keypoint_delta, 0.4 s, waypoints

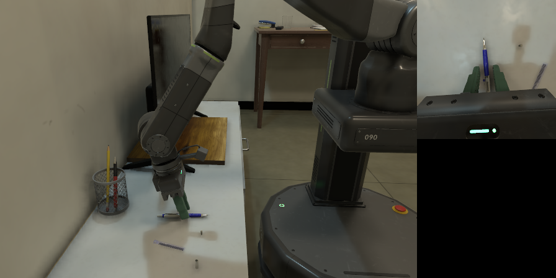R -64 459 632, 26 97 1, 2 0 -100, 24. Camera 481, 0 39 92, 100 1 0

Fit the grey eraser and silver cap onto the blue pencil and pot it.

R499507500501499495501499504
